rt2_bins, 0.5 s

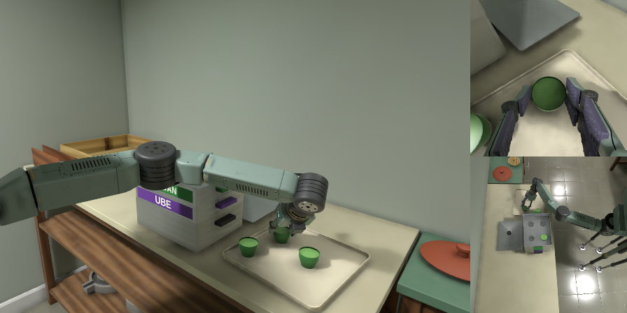R 900 -175 49, 36 59 -72, 85 -52 0, 52. Base. Camera 265 -701 485, 63 73 -27, 76 -64 2

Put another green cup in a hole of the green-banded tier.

0 129 128 198 128 128 128 153 128 128 128
